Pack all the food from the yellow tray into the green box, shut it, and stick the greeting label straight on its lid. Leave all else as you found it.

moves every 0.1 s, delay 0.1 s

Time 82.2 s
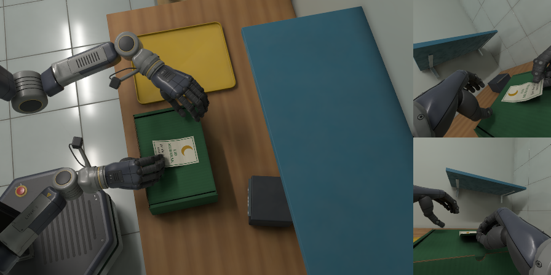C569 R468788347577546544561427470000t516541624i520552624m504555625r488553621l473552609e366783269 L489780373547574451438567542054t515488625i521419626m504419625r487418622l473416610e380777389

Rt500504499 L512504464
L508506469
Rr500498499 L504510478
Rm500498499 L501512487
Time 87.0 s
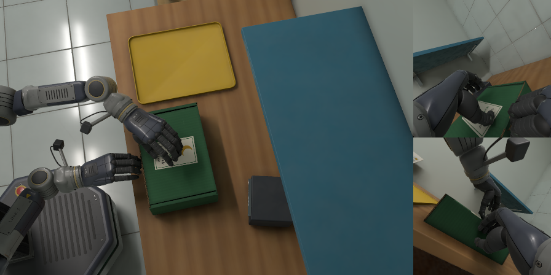C569 R450801347577561516560421513018t515530625i521563625m504564626r487563621l473565609e364782263 L474782346547574451438567542063t518497622i521419626m504419625r487418622l473416610e365783383

L546496500t498491502
L543500499
L531503499t499497501
L518504500
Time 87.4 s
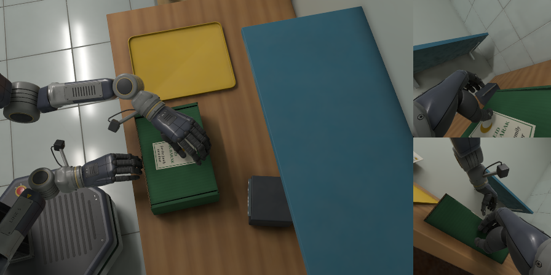C569 R450801347577561516560421513018t515530625i521563625m504565626r487563621l473565609e364781263 L494781346546574451438566542055t516488624i521419626m504419625r487418622l473416610e382777384

Rm500501500 L507503500
hold
hold
hold
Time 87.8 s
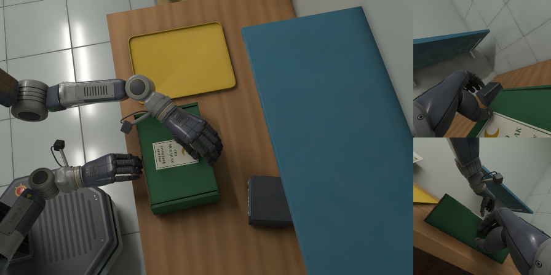C569 R450801347577561516560421513018t515530625i521563625m504564626r487563621l473565609e364781263 L497782346547574451438567542054t515488625i521419626m504419625r487418622l473416610e383776383

Rm499500500 L499503500
L499507500500499500500
L498510499
L496510499
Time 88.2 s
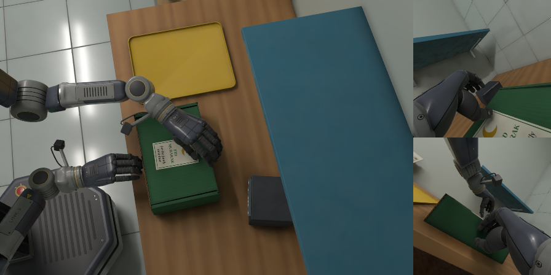C569 R450801347577561516560421513018t515530625i521563625m503564625r487563621l473565609e364781263 L497784346547574452438567541053t515487625i521419626m504419625r487418622l473416610e382777383

Rm501500500 L489508498
Rm501499500 L482506496
L477504494t501508500
L474503494t501510500
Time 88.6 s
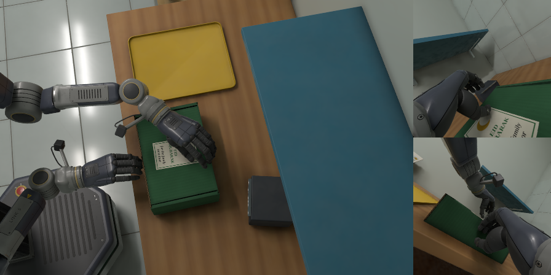C569 R450801347577561517560421513018t515530625i521563625m504563625r487563621l473565609e364781263 L491786345547574452438567541047t515480624i521419626m504419625r487418622l473416610e376779383

L472503494t501512500
L472503495t501513501
L472503495t501513501
L473502494t501514501
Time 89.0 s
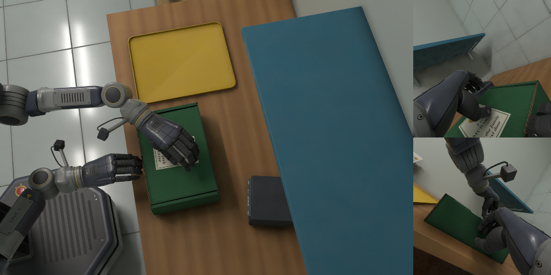C569 R450801347577561517560421513018t515530625i521563625m504563625r487563621l473565609e364781263 L480785343548574452438567541050t515483624i521419626m504419625r487418622l473416610e366783383

L477499495
L484495498t501513500
L501490504t501512500
L519487510t500507499
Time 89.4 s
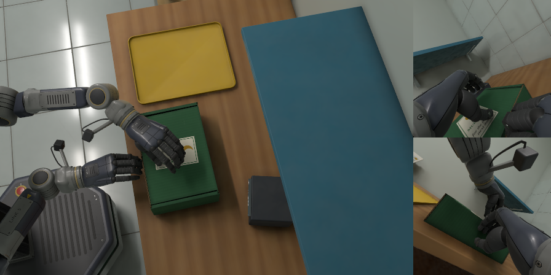C569 R450801347577561517560421513018t515530625i521563625m504563625r487563621l473565609e364782263 L476782343547574452438567542063t516497625i521419626m504419625r487418622l473416610e362784383

L535490516t500498500
L542496518t499492500
L539503517t499491500
L529508513
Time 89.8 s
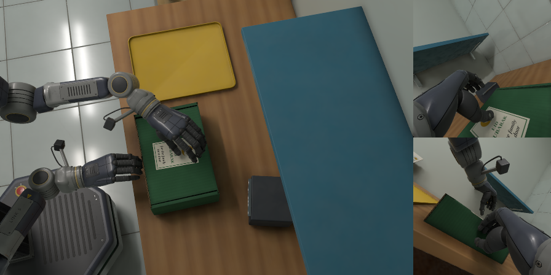C569 R450801347577561517560421513018t515530625i521563625m504563625r487563621l473565609e364781263 L491782349546574451438566542057t515491624i521419626m504419625r487418622l473416610e378779384

L517512508
Rm500501500 L506512505
L499508507
L497506510
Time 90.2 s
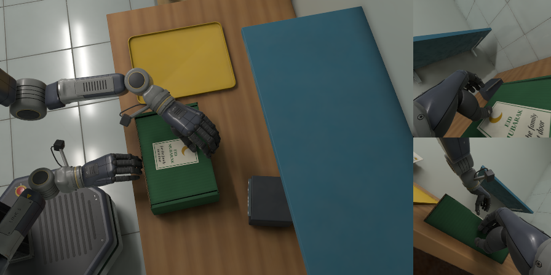C569 R450801347577561517560421513018t515530625i521563625m504564625r487563621l473565609e364781263 L495785353547574451438567541048t517482624i521419626m504419625r487418622l473416610e382777385

L495504512t498507501
L491504512t497509501
L484503507t496511501
L477503502t496513501
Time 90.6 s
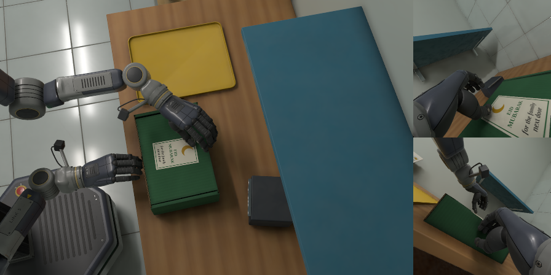C569 R450801347577561517560421513018t515530625i521563625m504564625r487563621l473565609e364781263 L491785357547573451438567541047t515480624i521419626m504419625r487418622l473416610e379778386

L474503498t498515500
L472503495t499516500
L472504494t500516500
L472504494t501516500
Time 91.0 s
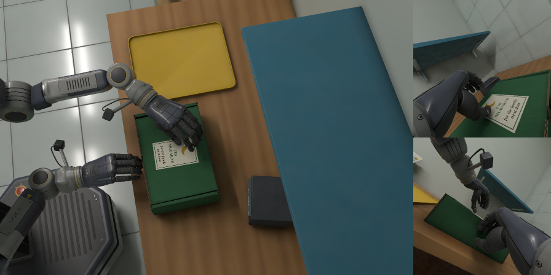C569 R450801347577561517560421513018t515530625i521563625m504564625r487563621l473565609e364781263 L482785356548573452438567541049t513483624i521419626m504419625r487418622l473416610e369782385

L471504493t501516500
R499499500 L472503494t502517500
R498498500 L478497496
R496496498t500497500i500504500m500503500r500504500l500504500 L485489501t502516499
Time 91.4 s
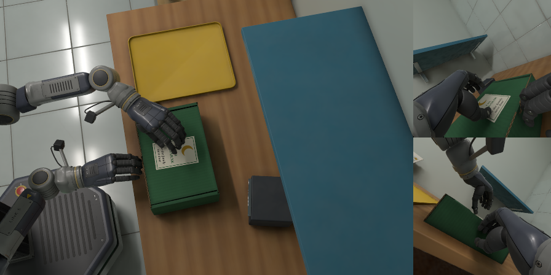C569 R450801347577561517560421513018t515530625i521563625m504564625r487563621l473565609e364781263 L472784355547574452438567541056t514490625i521419626m504419625r487418622l473416610e360784384

R492488492500499500500t500488500i500512500m500512500r500511500l500511500 L491477511t502512499
R489478485t500484500i500515500m500515500r500515500l500513500 L495465522t501499500
R493470474r500512500l500512500e488488475 L496461529t500490501
R500466466 L496463532t499488501
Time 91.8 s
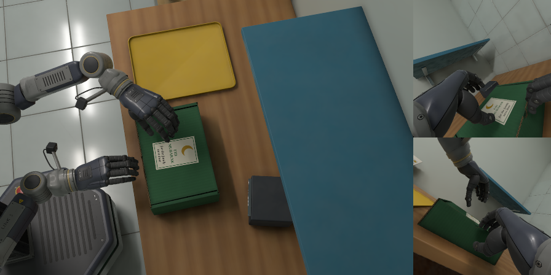C569 R447793340577562517560421513046t515516625i521577626m504578625r487578621l473579610e360778255 L469772363547574452438567541063t516497624i521419626m504419625r487418622l473416610e363783385

R504465462 L496471526
R506467463 L497481517
R505474471 L498490508t500498500
R503483481
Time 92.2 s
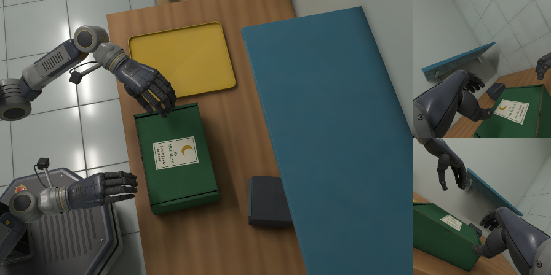C569 R449778324577562517560421513050t515514625i521579625m504579625r487580621l473582610e352771246 L468763371547574452438567541055t515488625i521419626m504419625r487418622l473416610e368782387

R501491491
R500497497
hold
R499500500
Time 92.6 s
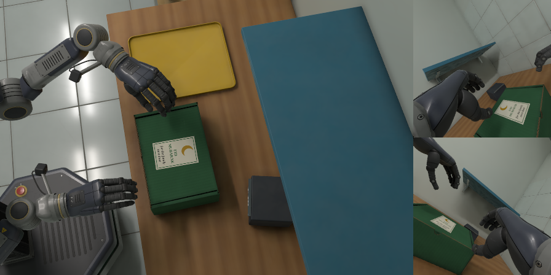C569 R450777323577561517560421513050t515514625i521579625m504579625r487580621l473582610e351770244 L468763371547574452438567541054t515488625i521419626m504419625r487418622l473416610e368782387

hold
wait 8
R499500500500499500500
hold
hold
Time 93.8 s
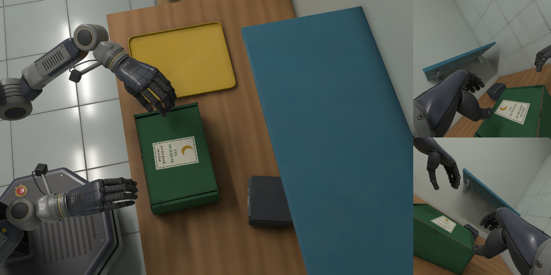C569 R450777323577562518560421514050t515514625i521579625m504579625r487580621l473582610e351770244 L468763371547574452438567541054t515488625i521419626m504419625r487418622l473416610e368782387

hold
hold
hold
hold
hold
R499499500
done
